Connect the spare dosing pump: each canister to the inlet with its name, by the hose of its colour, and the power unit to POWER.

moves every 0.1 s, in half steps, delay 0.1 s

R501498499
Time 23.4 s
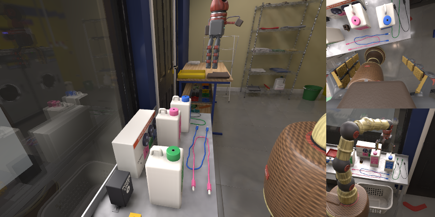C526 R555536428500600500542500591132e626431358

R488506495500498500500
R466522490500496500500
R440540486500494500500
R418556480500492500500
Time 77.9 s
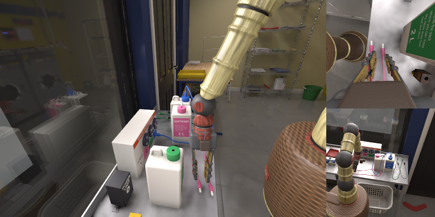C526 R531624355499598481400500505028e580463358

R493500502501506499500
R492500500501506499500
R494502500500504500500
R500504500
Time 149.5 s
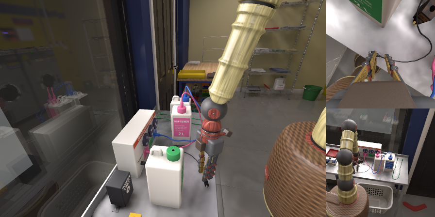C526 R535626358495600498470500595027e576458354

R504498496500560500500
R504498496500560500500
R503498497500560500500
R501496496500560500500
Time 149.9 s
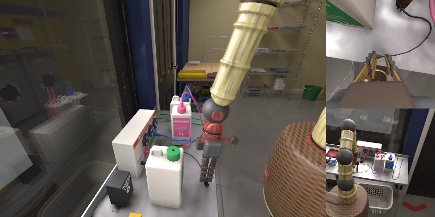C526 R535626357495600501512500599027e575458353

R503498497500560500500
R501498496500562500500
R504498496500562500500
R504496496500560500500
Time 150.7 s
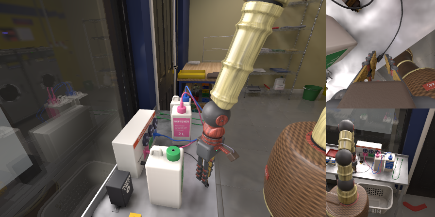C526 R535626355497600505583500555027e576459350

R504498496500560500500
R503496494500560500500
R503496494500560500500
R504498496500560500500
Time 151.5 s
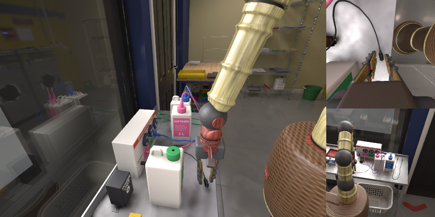C526 R535626353502600505596500474027e577461348

hold
R504498501500502500500
hold
hold
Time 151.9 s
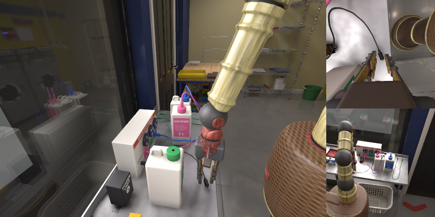C526 R535626353502600505595500467027e577460348

R501498501500484500500
R501498501500468500500
R503496503500454500500
R503496503500446500500
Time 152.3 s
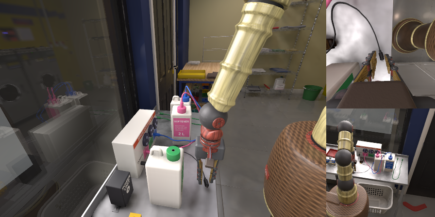C526 R535626353501600505599500486027e577460348

R503496503500440500500
R503498503500438500500
R503498503500438500500
R503498503500440500500
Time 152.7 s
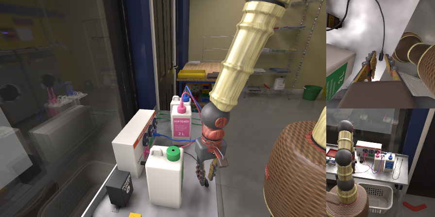C526 R535626353499600505597500524027e577460348

R502496504500440500500
R503496503500440500500
R503496503500438500500
R503496503500438500500
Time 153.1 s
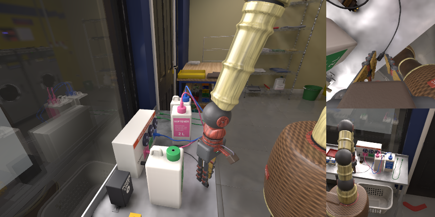C526 R535626354497600505578500562027e576459349

R502496504500440500500
R504498504499440499500
R503496503500440500500
R503498503500438500500
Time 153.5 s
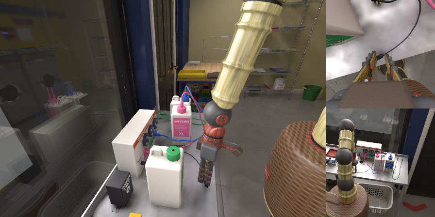C526 R535626354496600502544500590027e575458350

R501496501500438500500
R503496503500438500500
R503496503500438500500
R503498503500440500500
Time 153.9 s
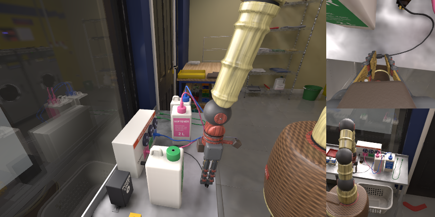C526 R535626355495600501502500600027e575458351

R503498503500440500500
R503496503499438501500
R503496503499438501500
R503496503500438500500
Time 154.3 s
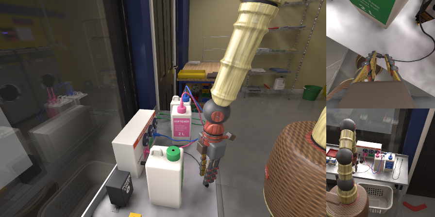C526 R535626355495600498455500589027e575458353

R503496503500438500500
R502496504500438500500
R503498503500440500500
R503496503500440500500
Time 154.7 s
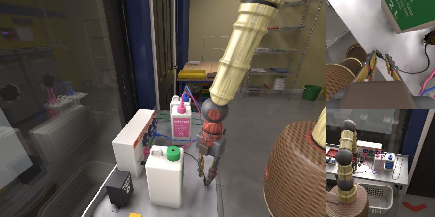C526 R535626356496600496424500565027e576458354

R503496503500438500500
R502496504500438500500
R503498503500440500500
R503498503500444500500
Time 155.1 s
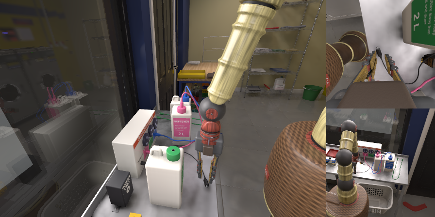C526 R536626356499600495404500527027e577459354

R503496503500464500500
R504496501500484500500
hold
hold
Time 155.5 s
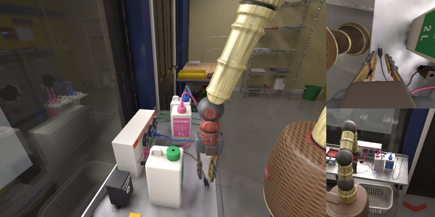C526 R536626356500600495400500505027e577460354

R501498501
R501502501499502501500
R504504501
R504506501500502500500
R504506501500502500500
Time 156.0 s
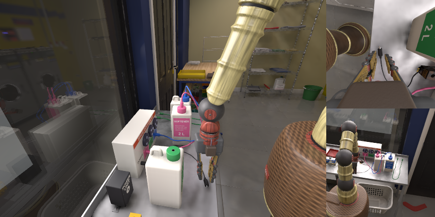C526 R536627356500600494400500506027e577461355

R501508501
R501506501
R501506501
R504506501
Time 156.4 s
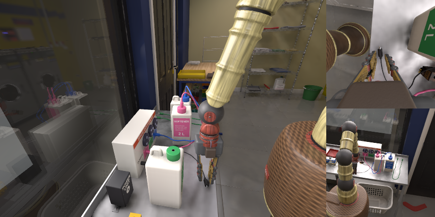C526 R536629356500600494400500507027e575462355

R504508501
R503508500
R501506501
R501498501
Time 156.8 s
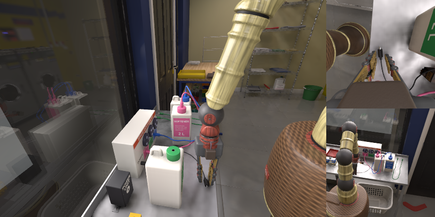C526 R536630356500600495400500507027e574463355

hold
hold
hold
hold
hold
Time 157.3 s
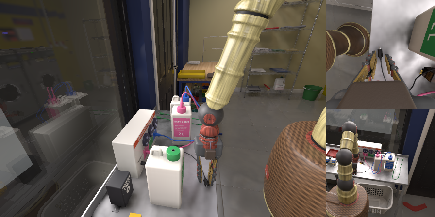C526 R536630356500600494400500507027e574463355

R503498500500500500472
hold
hold
hold
hold
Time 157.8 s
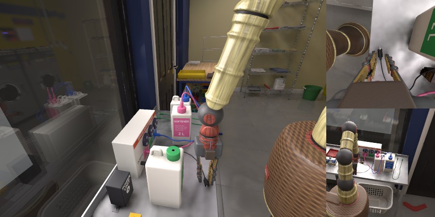C526 R536630356500600495400500507027e574463355

hold
hold
hold
hold
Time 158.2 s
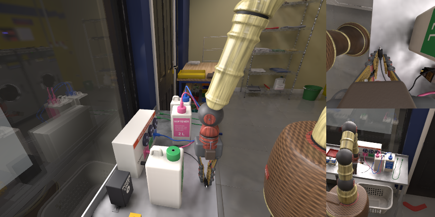C526 R536631356500600495400500507014e574463355

hold
hold
hold
hold
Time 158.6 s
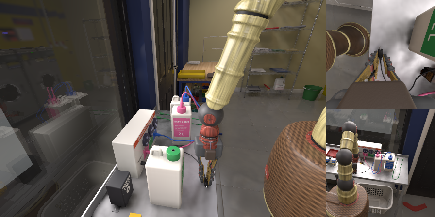C526 R536631356500600495400500507014e574463355

hold
R504468501501504501500
R500436503501508501500
R485408511499510501500
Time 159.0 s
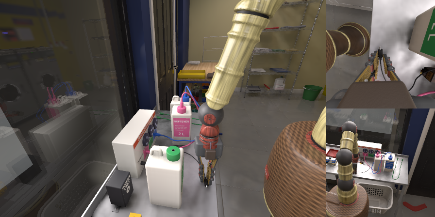C526 R536627356499600495400500509013e578459354

R470398518499512499500
R445402531499514499500
R428412540501514499500
R420422543501514499500
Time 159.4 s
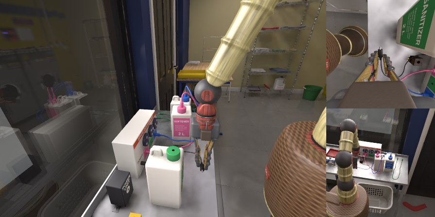C526 R530610359498600494401499516013e586451355

R417422543500514500500
R417424541500514500500
R414428538501514501500
R408436532501512501500
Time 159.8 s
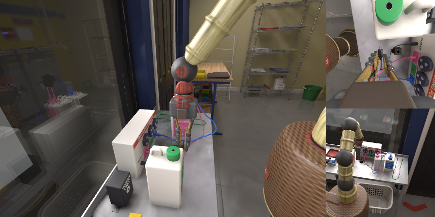C526 R512594368499600494403501526013e585449357

R401442526501510501500
R396448516499510501500
R394456503500512503500
R401468475503520506500
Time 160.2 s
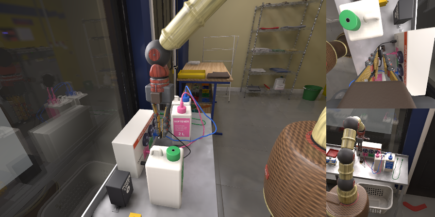C526 R492583373499600495406501533013e577452359

R414478443505530510500
R437492412506542514500
R457504396509550517500
R474516389512552516500
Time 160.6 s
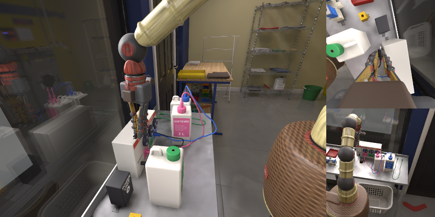C526 R473579363494600498415495552013e569456354

R478520393512552516500
R486524414513554515500
R496528436515556513500
R505532456519556512500
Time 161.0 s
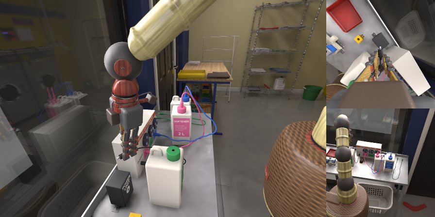C526 R468583342485598512441481578013e568458340

R508530461520558510500
R510532466523558507500
R513536465523558505500
R513538468524558503500
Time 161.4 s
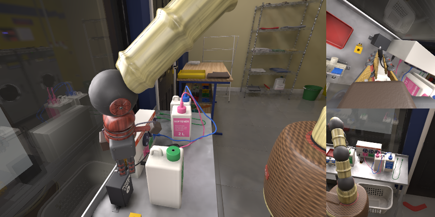C526 R468590333488594532477466591013e563465329

R513538471523558502500
R513544482520548499500
R515550495514534499500
R515556513507518501500
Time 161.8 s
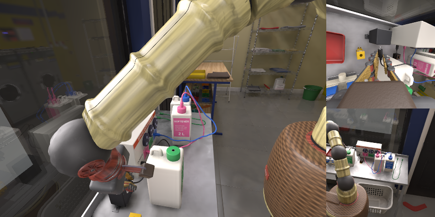C526 R471601327505587550515450585013e551483318

R513556528
R511556535
R509552535
R508548529500498500500
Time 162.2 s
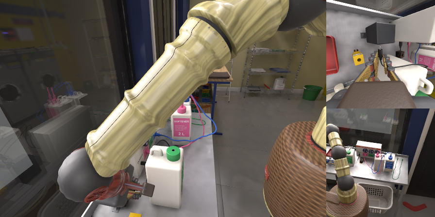C526 R473613332507586551519448583013e548489320

R505538524
R506520514
hold
hold
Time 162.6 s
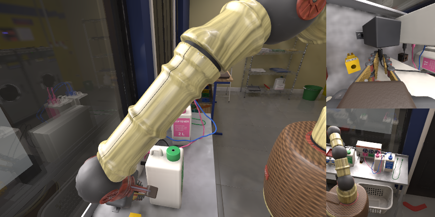C526 R473621336507585551519448584013e547492321

hold
R501496501
hold
R501496499
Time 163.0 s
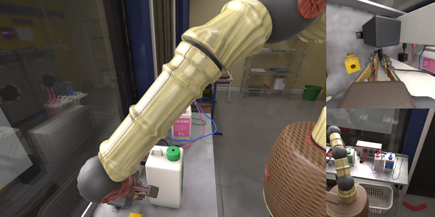C526 R473620336507586551519448584013e547492321

R503496497499500501500
R499496499
R494496503
R493496505
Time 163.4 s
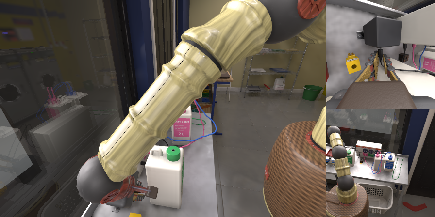C526 R473620336507586551519449584013e546492321

R494496503
R494494503
R492494503
R492494503500498503500
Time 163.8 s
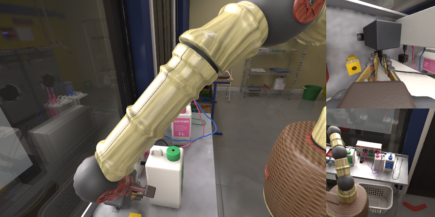C526 R472621336508586551519449584013e546493322

hold
hold
R489490503
R483488504500498506500
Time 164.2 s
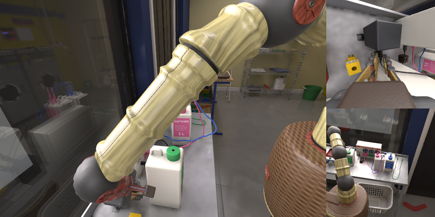C526 R472621336508586551518449584013e545493322

R479488505502498507500
R478486504500498508500
R480484504
R480484504500498508500
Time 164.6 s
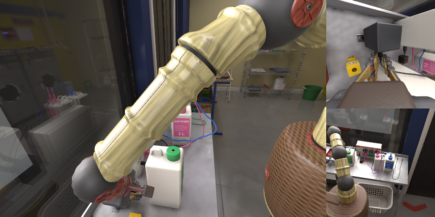C526 R471621336507586551518449584013e545494322

hold
hold
R492488500502498504500
R497490500500500503500
